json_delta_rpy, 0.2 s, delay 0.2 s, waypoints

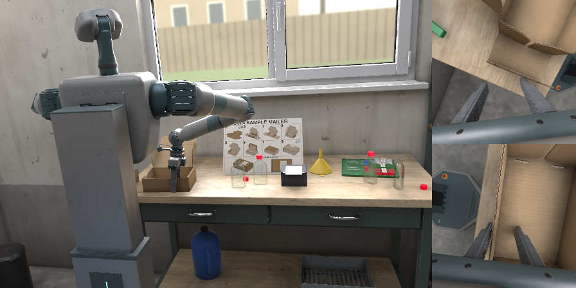R 476 -33 16, -1 15 -99, 100 3 -1, 49. L 543 243 55, 0 -11 -99, -84 -54 6, 73. Base. Camera -1142 -631 690, 94 22 -26, 21 -98 -8

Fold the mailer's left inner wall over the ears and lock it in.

{"right": {"position": {"x": 0.1, "y": -0.8, "z": -12.3}, "rotation": {"roll": 0.0, "pitch": 1.5, "yaw": 0.2}, "grip": 0.39}, "left": {"position": {"x": 1.3, "y": -61.2, "z": 32.6}, "rotation": {"roll": -8.6, "pitch": 0.4, "yaw": 1.0}, "grip": 0.58}, "base": {"forward": 0.0, "left": 0.4, "turn_left": 0.0}}
